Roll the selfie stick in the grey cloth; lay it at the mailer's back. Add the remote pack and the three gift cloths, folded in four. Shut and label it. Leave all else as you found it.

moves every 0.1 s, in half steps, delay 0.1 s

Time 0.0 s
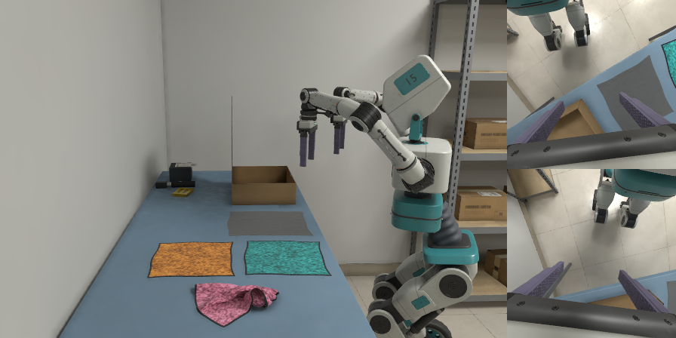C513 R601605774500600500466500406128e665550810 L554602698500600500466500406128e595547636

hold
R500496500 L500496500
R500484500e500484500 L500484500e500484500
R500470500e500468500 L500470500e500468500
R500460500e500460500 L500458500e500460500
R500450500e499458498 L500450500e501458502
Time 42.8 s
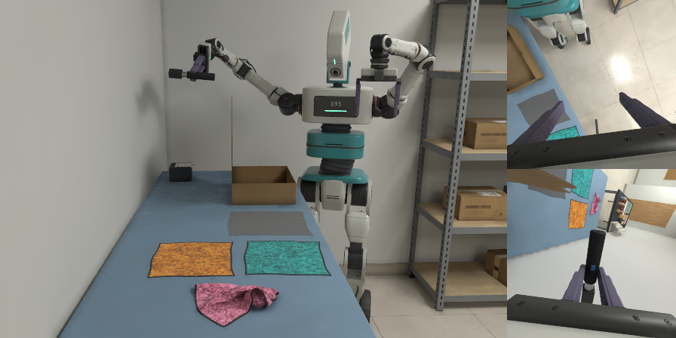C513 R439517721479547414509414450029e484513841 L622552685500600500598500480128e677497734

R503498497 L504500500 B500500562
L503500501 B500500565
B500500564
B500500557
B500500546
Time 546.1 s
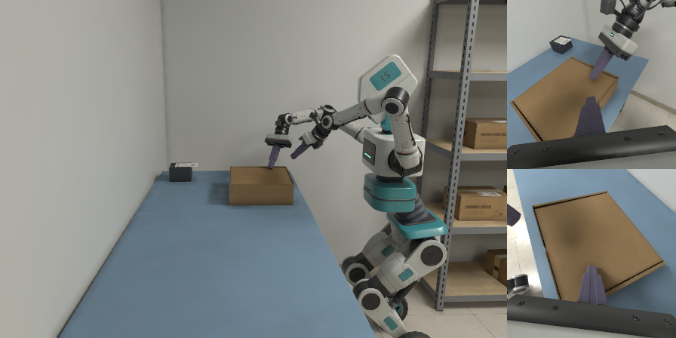C513 R520628779470581449413500550000e598571861 L544608753446566552570500571000e629536667

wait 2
R501494502 L500500496
R501486502500502500500 L500500489e500508483
R500474504498504501500 L501502480e500516470
R500468506499504503500 L503502473e498522460
R498470511500502506500 L503502469497502499500e495532451
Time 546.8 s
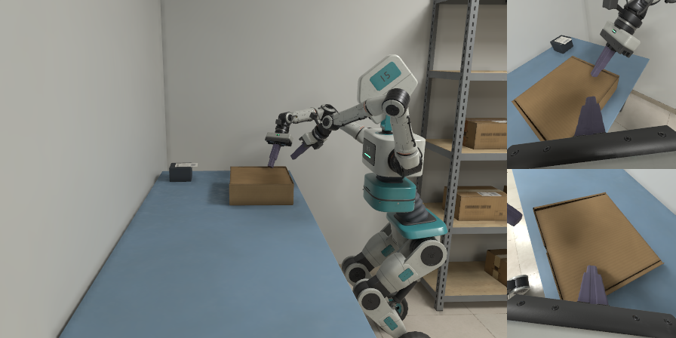C513 R520624780469581449414500551000e600569862 L544608749446566552570500571000e629539661

R495474517502498512507 L504502464497504497500e491540446
R493478526505494519500 L503502463493508494500e488548445
R492478535506492523509 L505504462493510492500e485552448
R488478547507494525500 L507506461491510493500e487550454
R485480557509494524503 L508504457491510493500e489546459
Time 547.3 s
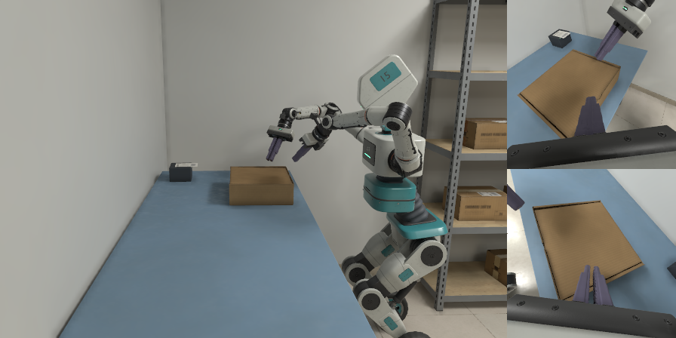C513 R518617788458577451414484548008e606569868 L546609739453571552574500567000e626552646

R482482566509492524500 L507504455491510493500e493544464
R481484575507492525503 L505504451491510493500e495542470
R480486584508492527500 L507504449491510493500
R481486586509492524500 L509504450491510493500
R482492573507494519500 L506504459493508494500
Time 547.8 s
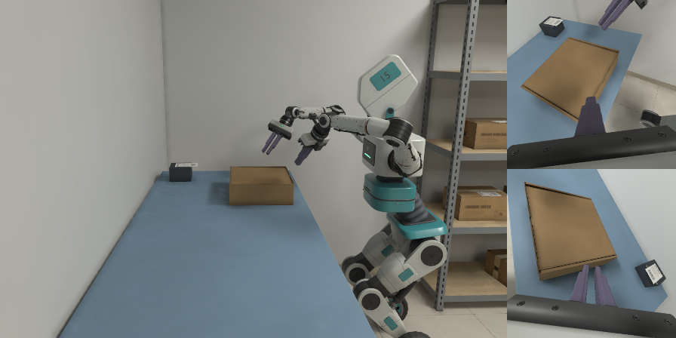C513 R513612808443568453418459539014e616576880 L548609726463578550581501559000e626563638

R486496554505496513500 L503504469494506496500
R492498531503498508500 L502502482497502497500
R499498509501500502503
R500500500
hold
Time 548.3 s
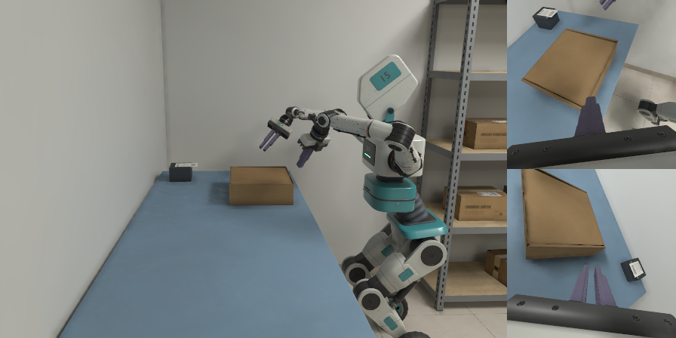C513 R511611818439564454421451536014e618579883 L549610720467581549583500556000e626564637

hold
hold
hold
hold
B504500500
B515500500
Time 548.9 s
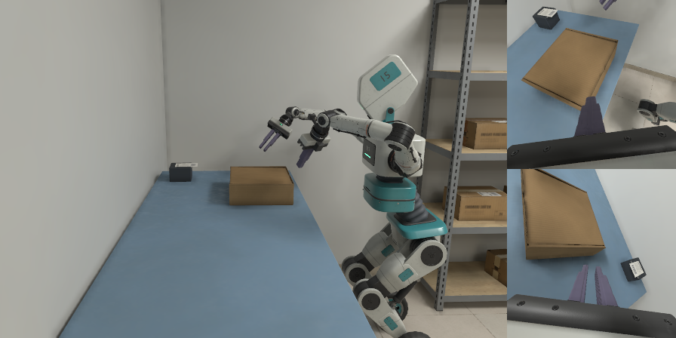C513 R510611818439564454421451536017e618579882 L548610720467581549583500556000e626564637

B531500500
B545500500
B552500500
B553500500
B549500500
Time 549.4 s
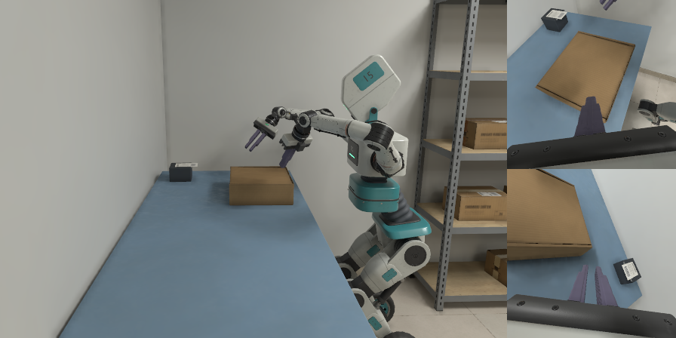C513 R486611818439565454421451536017e594579882 L524610720467581549583500556000e602564636

B539500500
B524500500
B508500500
hold
hold
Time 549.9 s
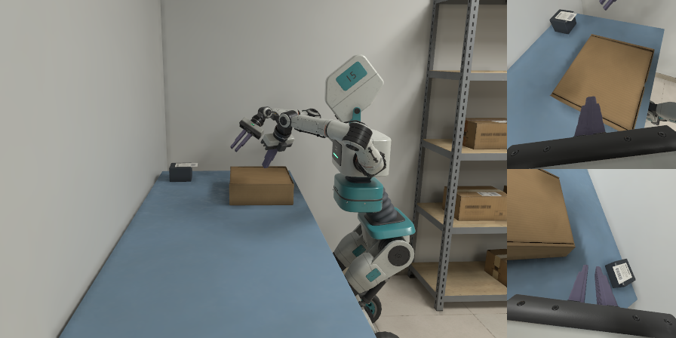C513 R475611817439565454421451536017e582579882 L513610719467581549583500556000e590564636

hold
hold
hold
R498500501
R491506505502500506500
R483510511507500512500
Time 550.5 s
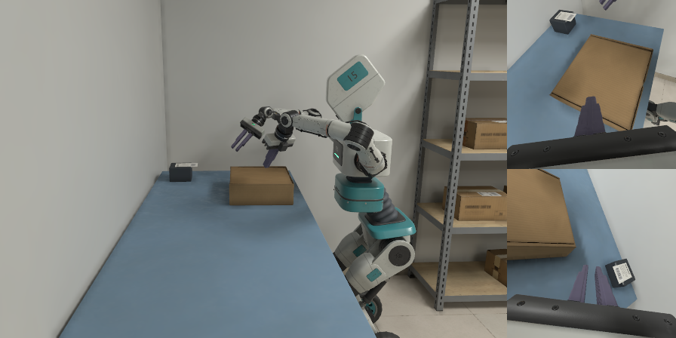C513 R474612818438564454421449536017e583579882 L513610719467581549583500556000e590564636

R471516519509498520500
R462518525512498526503
R460520523512498527500
R459520522514498527500
R460522519514500527500
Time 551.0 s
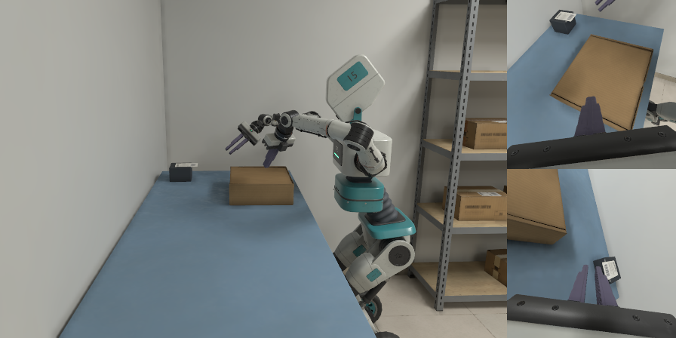C513 R464617824426553460435429527019e582584883 L513610719467581549583500556000e590564636

R459520517513500529500
R460518513513498529500
R461520510514500527500
R462518506513500525500
R460518502513500523504
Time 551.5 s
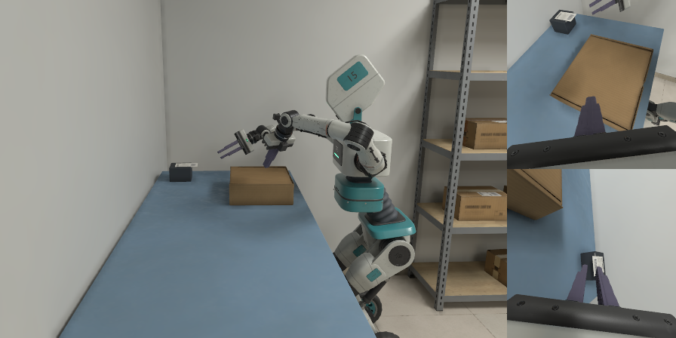C513 R453622827414537465456412516020e579587882 L513610719467581549583500556000e590564636

R460520502514502520500
R460520502515504518500
R460518502515504518500
R460518502515504518505
R461518504515504518500
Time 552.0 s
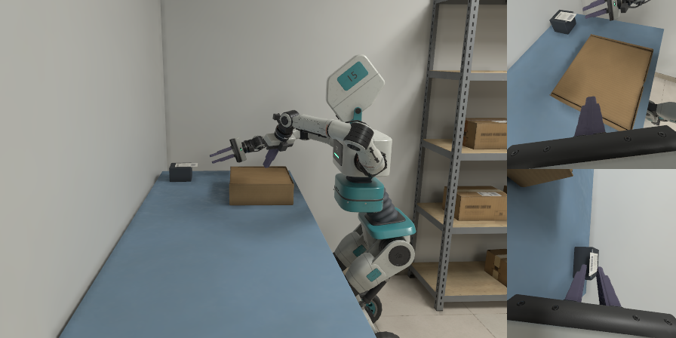C513 R442628827408526471472404504025e571601879 L513610719467581549583500556000e590564636

R462518501513504519500
R468514501512504515500
R477510502508502510500
R489504500
hold
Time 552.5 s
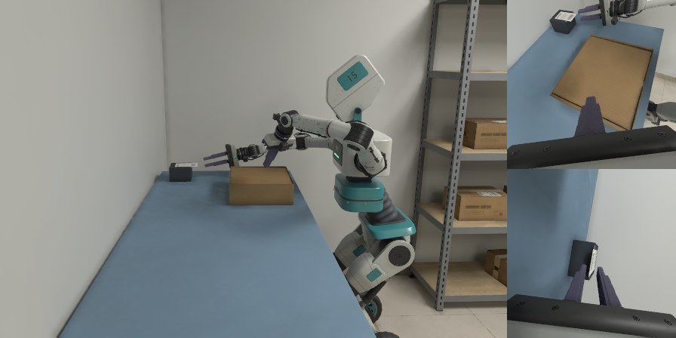C513 R435632827405518475483402496025e567613874 L513610719467581549583500556000e590564636

R500498500501500502500
hold
hold
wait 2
R502500499
hold
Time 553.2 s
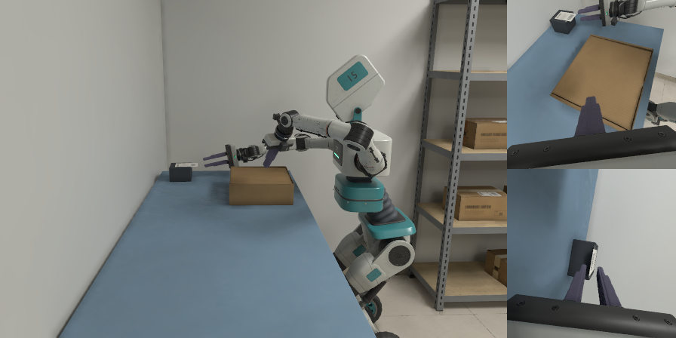C513 R435632827405517475483401496025e568614874 L513610719467581549583500556000e590564636

hold
hold
R492502496
R485502493e486510486
R477504489e480510480
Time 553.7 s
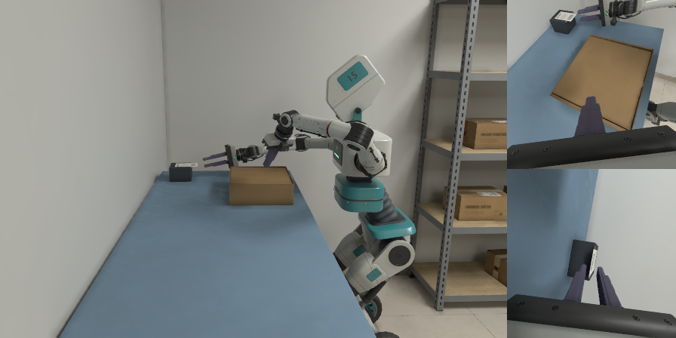C513 R433632826405517475484401496025e566615873 L513610719467581549583500556000e590564636

R473508491e478512476
R473504491e478510476
R476504492e479502478
R478502493e482504479
R479502495
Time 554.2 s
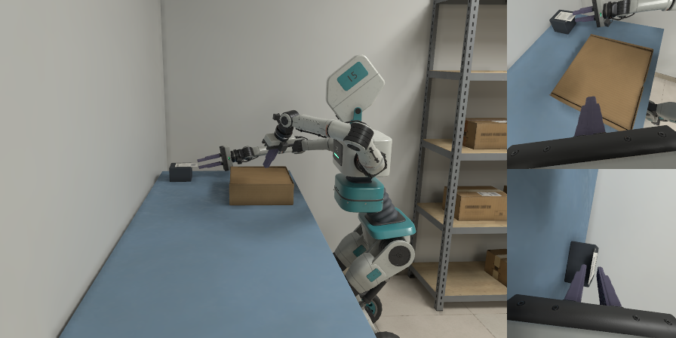C513 R426633824405517475484401496025e561616867 L513610719467581549583500556000e590564636

R481504494
R483500495
R490500497
R494500500e495506493
hold
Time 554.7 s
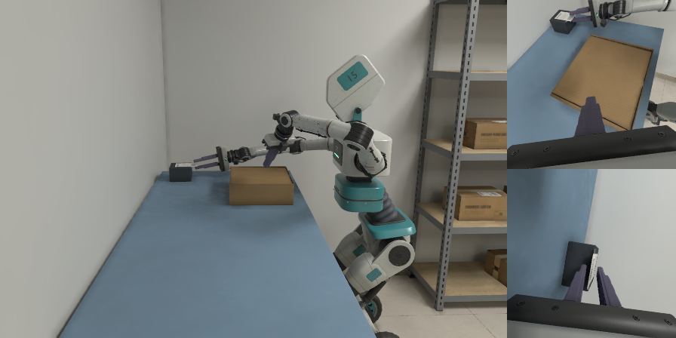C513 R422633823405517475484401496025e558616863 L513610719467581549583500556000e590564636

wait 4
R500500500500500500494
hold
hold
hold
R500500500500500500494
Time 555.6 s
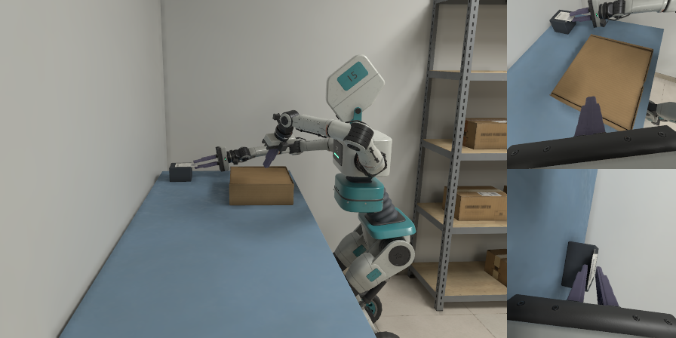C513 R422634823405517475483401496019e558617863 L513610719467581549583500556000e590564636

hold
R500500500500500500496
hold
R500500500500500500497
hold
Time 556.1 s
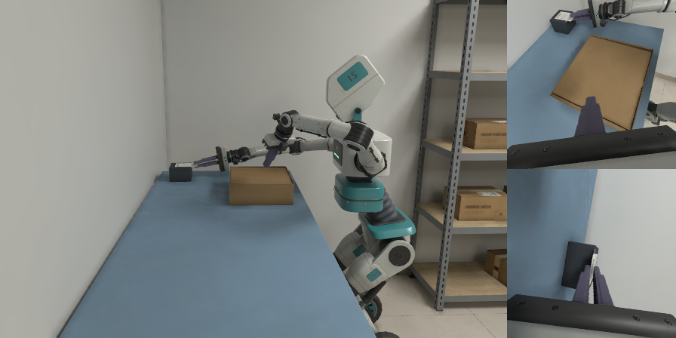C513 R422633823405517475484401496001e558617863 L513610719467581549583500556000e590564636

R500504500502500499497
hold
hold
hold
R500504500
R500502500501500497500
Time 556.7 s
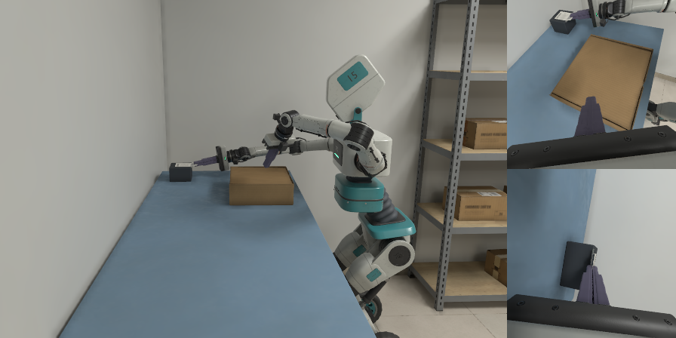C513 R422633823404516475484401496000e558617863 L513610719467581549583500556000e590564636

R500498500
R500494500e500500500
R500490500e500502500
R500490500e503498501
R500490500e501492502
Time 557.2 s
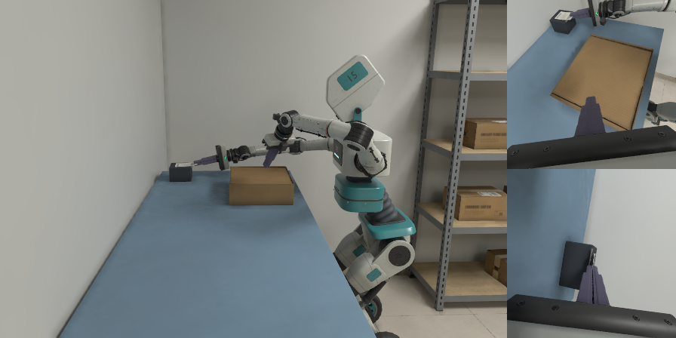C513 R422631823405517475483402496000e558616863 L513610719467581549583500556000e590564636

R502490499e499490503
R502490499e499492503
Re501496502
R500498500
hold
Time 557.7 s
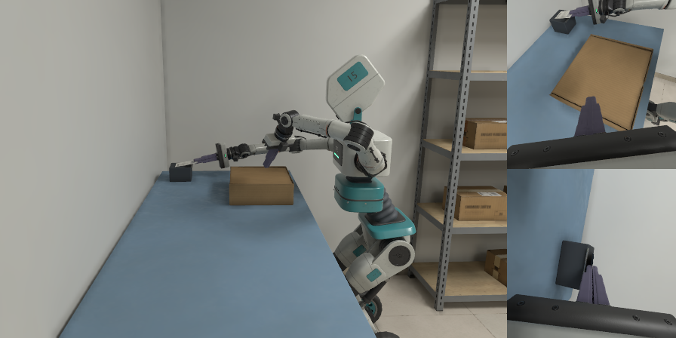C513 R422629823405517475483402496000e558614864 L513610719467581549583500556000e590564636

hold
hold
R500496500
R500492500
R502486499
